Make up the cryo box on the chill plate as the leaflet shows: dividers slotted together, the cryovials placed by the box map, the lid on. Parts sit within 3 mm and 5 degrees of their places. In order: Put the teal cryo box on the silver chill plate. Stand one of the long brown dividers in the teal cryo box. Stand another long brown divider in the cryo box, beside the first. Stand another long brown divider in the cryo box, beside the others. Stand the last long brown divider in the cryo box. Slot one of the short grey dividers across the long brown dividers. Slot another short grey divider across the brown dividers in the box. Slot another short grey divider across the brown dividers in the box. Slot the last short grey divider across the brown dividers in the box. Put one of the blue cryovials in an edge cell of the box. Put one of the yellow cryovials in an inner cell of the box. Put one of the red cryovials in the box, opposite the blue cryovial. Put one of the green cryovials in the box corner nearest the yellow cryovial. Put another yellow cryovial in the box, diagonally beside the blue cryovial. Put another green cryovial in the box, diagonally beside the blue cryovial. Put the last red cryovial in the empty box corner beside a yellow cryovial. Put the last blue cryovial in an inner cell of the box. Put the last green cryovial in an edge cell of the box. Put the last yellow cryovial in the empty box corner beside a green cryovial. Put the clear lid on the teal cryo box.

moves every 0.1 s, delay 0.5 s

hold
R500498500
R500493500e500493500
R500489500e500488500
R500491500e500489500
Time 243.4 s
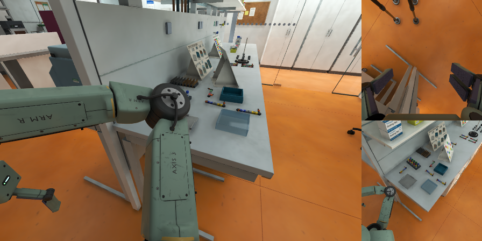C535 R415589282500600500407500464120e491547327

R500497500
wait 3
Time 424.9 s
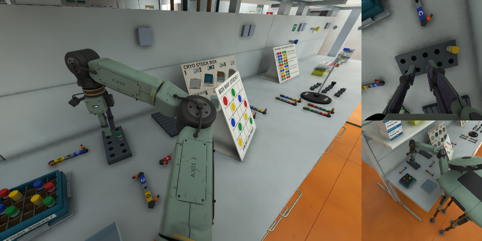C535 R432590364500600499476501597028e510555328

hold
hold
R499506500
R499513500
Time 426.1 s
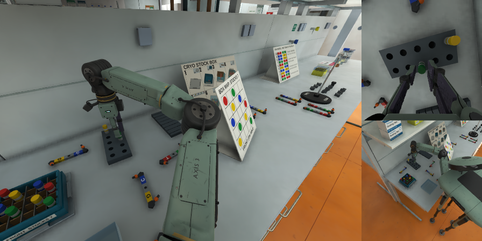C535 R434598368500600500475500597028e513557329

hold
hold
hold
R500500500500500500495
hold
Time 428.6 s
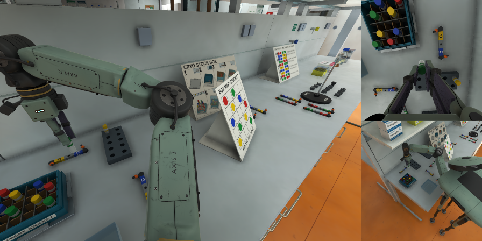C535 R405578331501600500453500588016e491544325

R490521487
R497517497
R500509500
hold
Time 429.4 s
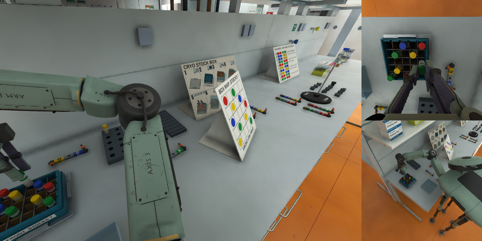C535 R389586310500600500442500581016e475546324

R499509500
R499516501
R500520501
R501518500
R500513499
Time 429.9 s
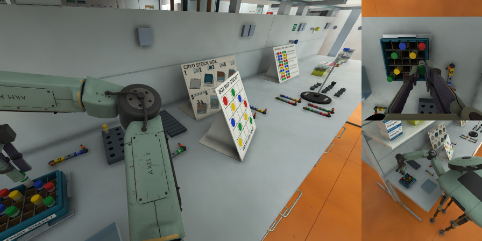C535 R389587310500600500442500581016e475546324

R500506500
R500503500500500500510
R500501500500500500508
hold
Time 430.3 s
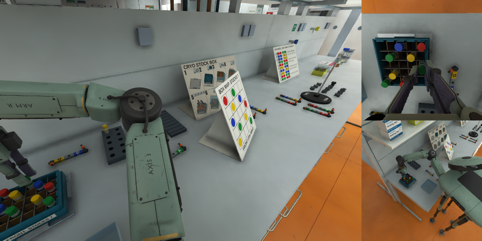C535 R389594310500600500442500581016e476550326

hold
hold
hold
R502488505500499500504
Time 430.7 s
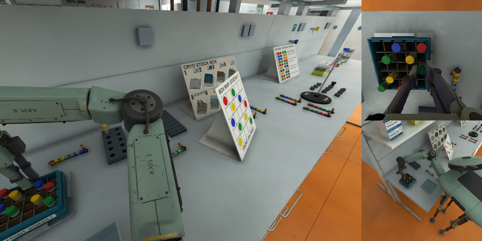C535 R389596310500600500442500581023e476551326

R505478513
R512480527500499500500
R518489541500498500500
R521495548500497500500
R521498548500496500500
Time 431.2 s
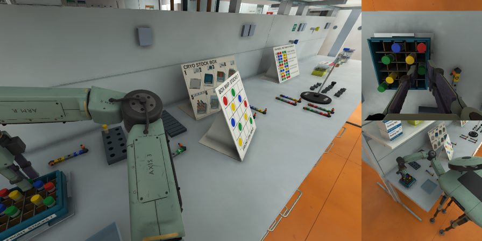C535 R389594311500600500441500581024e476550326

R521500548
R521500547501497500500
R521500548501497500500
R521500549501497500500
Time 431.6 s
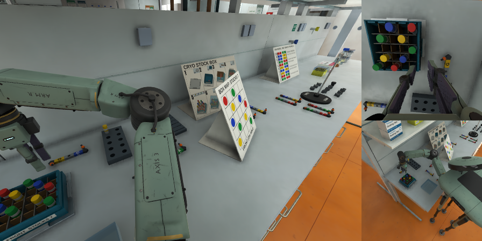C535 R395588326500600500439500579028e483549327

R520501549501497499500
R520501549500497499500
R517500548500497500500
R514500548501497500500
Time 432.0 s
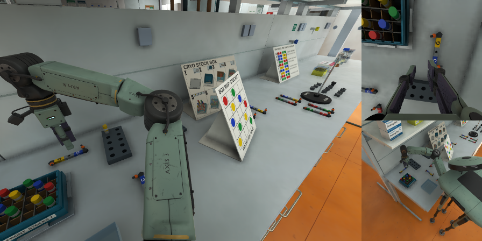C535 R405588347500600500435500576028e490552329

R506505537501497500500
R498510525
R495510512
R497506504
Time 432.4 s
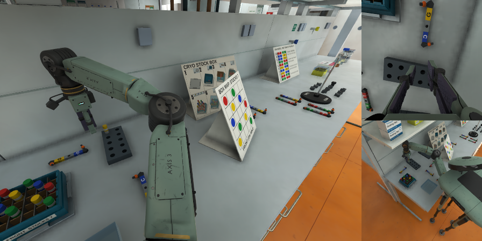C535 R413588368500600499432501573028e490554329

R499502500
R500500500501500500500
hold
hold
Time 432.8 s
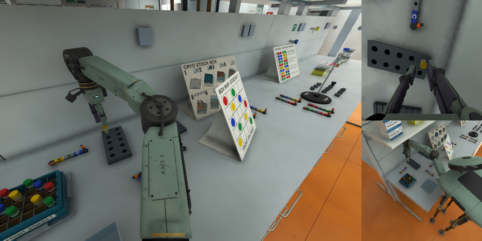C535 R414591379500600499430501571028e485556330

R500507499
R500513499
R500515500
R499512499
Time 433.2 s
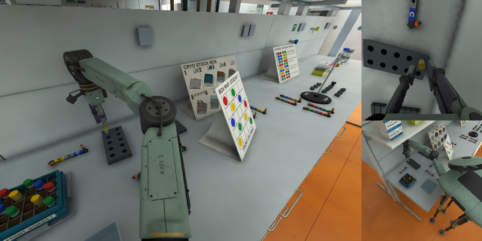C535 R414592380500600500430500571028e485556330

R500507499
hold
hold
R500500500500500500483
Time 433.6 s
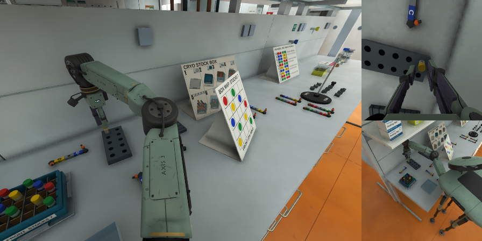C535 R414596379500600500430500571028e486558331

hold
hold
hold
hold
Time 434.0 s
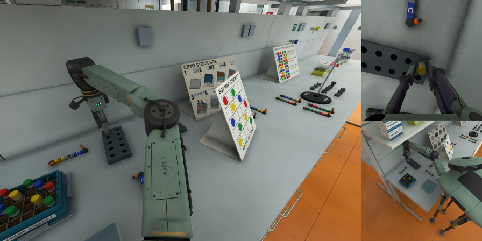C535 R414598379500600500430500571028e487559331

hold
hold
hold
R500488500
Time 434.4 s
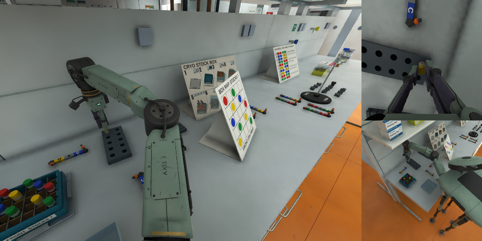C535 R414598379500600500430500571016e487559331

R499475499500499501500
R498463491500496501500
R496459481500493500500
R493465467501492499500
R490477455500491499500
R490490450500491500500
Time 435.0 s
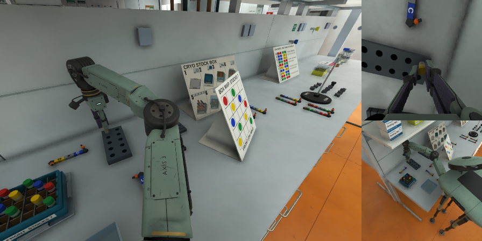C535 R414595379500600500430500571016e486557330

R489497448499491500500
R489500446499490500500
R489500447498490500500
R489501446498491500500
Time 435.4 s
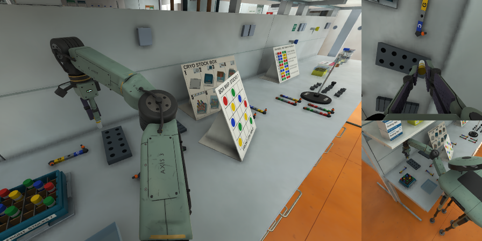C535 R412580369500600501423499564016e487549327

R489501446499491500500
R489500446499491500500
R489500446499491500500
R489501447499491500500
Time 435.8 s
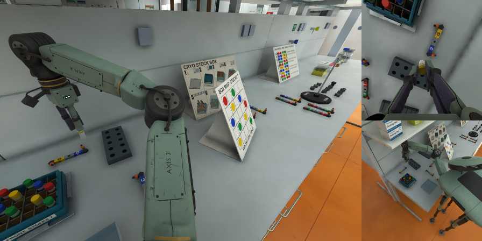C535 R407578346500600501414499552016e490548327

R488501447499490500500
R488501445499490500500
R489501447499491500500
R489503447499491500500
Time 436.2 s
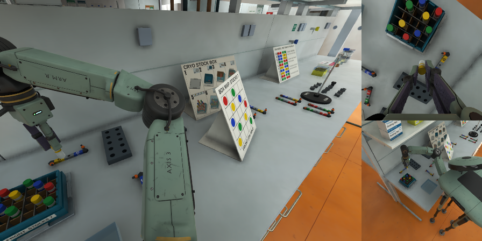C535 R402578323500600501408499540016e487546326

R489507450500491500500
R492515465500494500500
R496521483
R499517495
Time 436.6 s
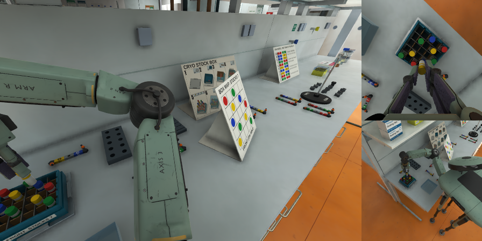C535 R398578300500600501404499526016e479544324

R500509499
R500503500
hold
hold
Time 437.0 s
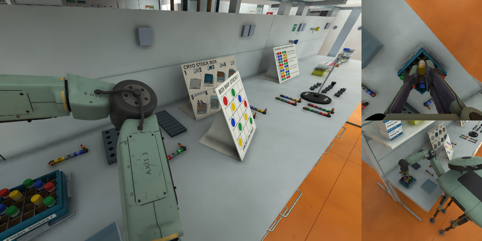C535 R394583283500600501401500516016e472544323

hold
R500504501
R499509501
R499516501
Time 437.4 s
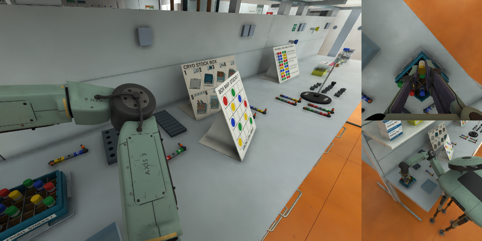C535 R393586282500600500401499516016e472545323

R500520500
R500517500
R500512500
R500507500
R500503500500499500510
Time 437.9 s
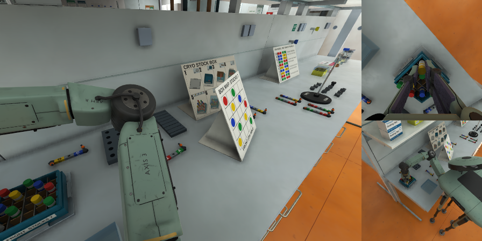C535 R393589282500600500401500516016e471547324

R500501500500499500508
hold
hold
hold
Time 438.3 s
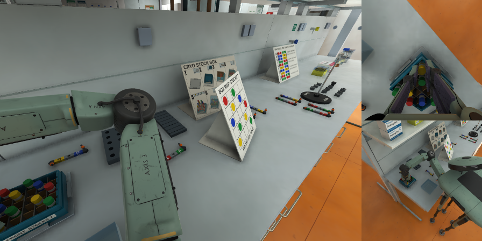C535 R393596282500600500401500516016e472550325

hold
R500492500
R500485500499500499540
R500482500499500499540
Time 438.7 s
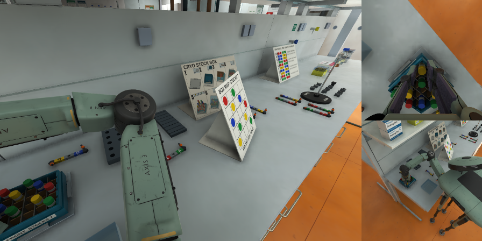C535 R393596282500600500401499515024e472550325

R500485500500500500540
R500491500500500500540
R500497500500500500540
R500500500500500500538
hold
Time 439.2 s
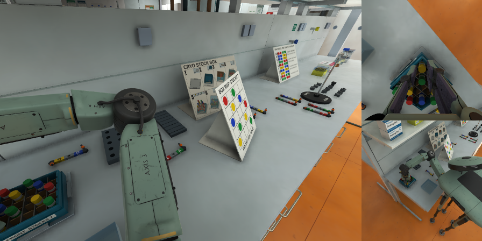C535 R393592282500600500401500516028e471548324

hold
B499501499
B496502497
B490505492
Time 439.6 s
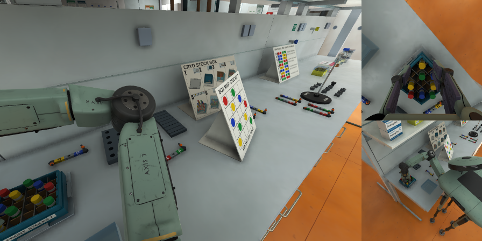C535 R393589282500600500401500516060e471547324

B483509487
B477513482
B472516478
B466519473
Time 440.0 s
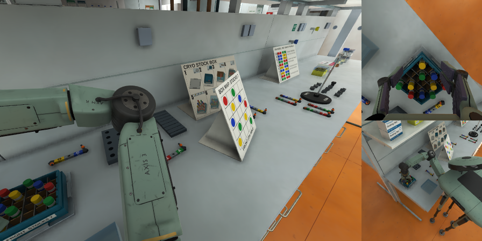C535 R393589282500600500401500516085e472547323

B461521468
B456524464
B452527461
B448530458
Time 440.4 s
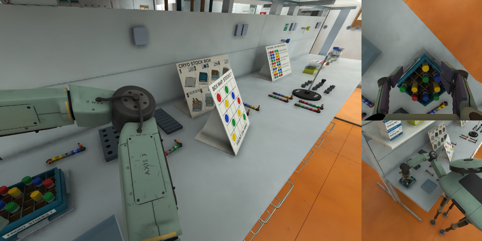C535 R393589282500600499401500516085e472547322

B445533455
B441535452
B439535451
B438535450
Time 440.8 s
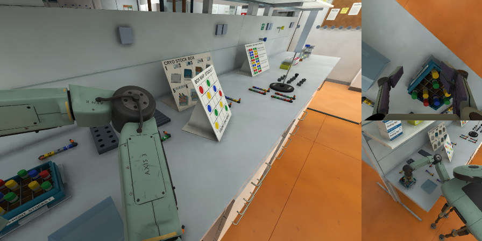C535 R393589282500600499401500516085e473547321

B437537448
B437537448
R499500500 B437537448
B437537449
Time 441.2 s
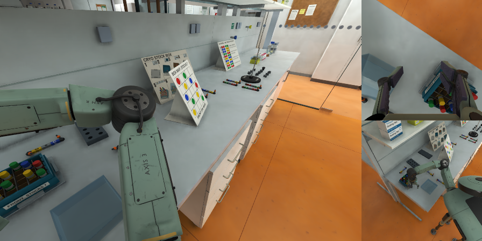C535 R393589282500600500401500516085e473547321

B439536450
B440535451
B442534453
B446531456
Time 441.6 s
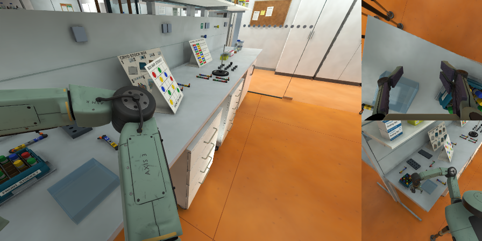C535 R393589282500600499401500516085e474547320

B450529459
B454526463
B459523467
B464520471
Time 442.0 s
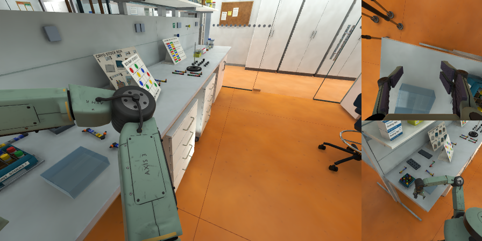C535 R393589282500600500401500516085e473547321

B469517475
B474514479
B480511484
B486507489
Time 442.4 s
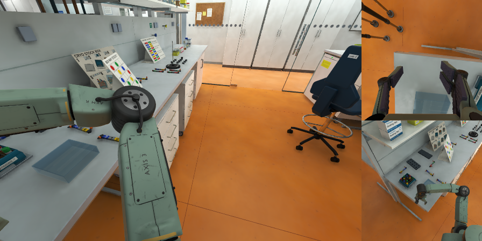C535 R393589282500600500401500516085e473547322

B493504494
hold
hold
hold
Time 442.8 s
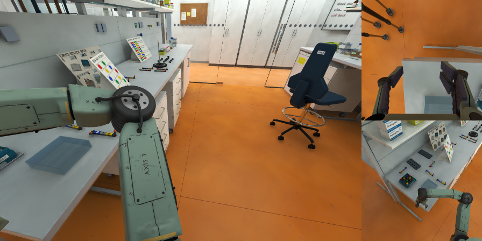C535 R393589282500600500401500516085e472547323

hold
hold
hold
R497500514500495500500
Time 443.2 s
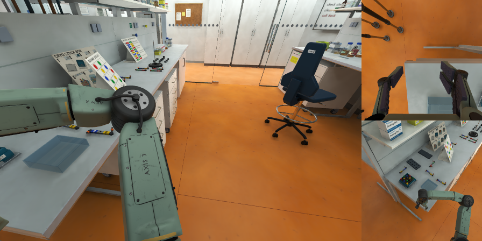C535 R393589282500600500401500516085e471547324

R494500530500490500500
R491501543500487500500
R489501549501484500500
R489500553501482500500
R489500552500483500500
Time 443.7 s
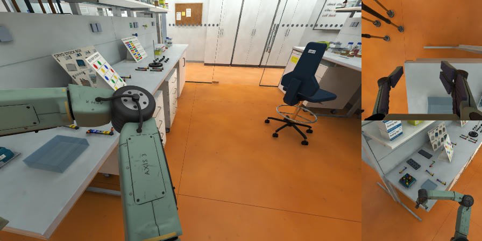C535 R393589283500600500401500515085e471548324

R489500552501483500500
R488501553501482500500
R488501552501483501500e494493496
R488501552501483501500e492492495
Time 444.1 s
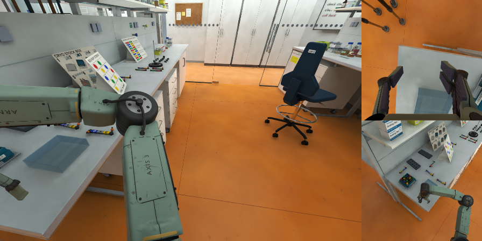C535 R389589302500600500400500493085e472553326

R489501553501483501500
R489506551501483500500
R491513538501486500500
R494516523502490501500
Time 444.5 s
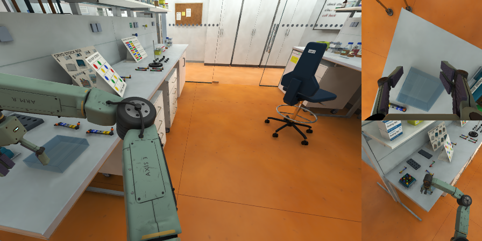C535 R384589324501600499405500468085e470555326

R497512511502495501500
R499507504
hold
hold
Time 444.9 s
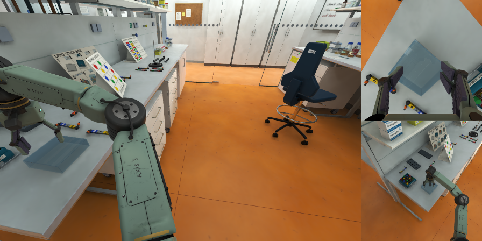C535 R380591346501600499416500446085e462557324

hold
R500507498
R501515496
R501516497
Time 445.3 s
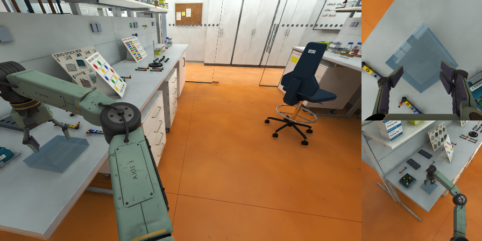C535 R379596350500600500420500440085e462559325

R500511499
R500507500
R500505500
R500503500
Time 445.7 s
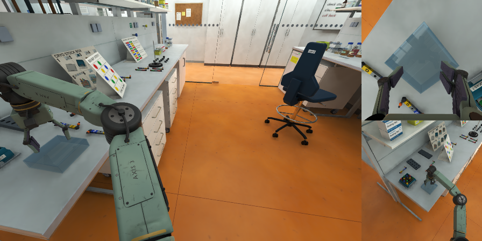C535 R379598350500600500420500440085e463560326

R502503500
R512503498
R524503496
R536503495500499500500
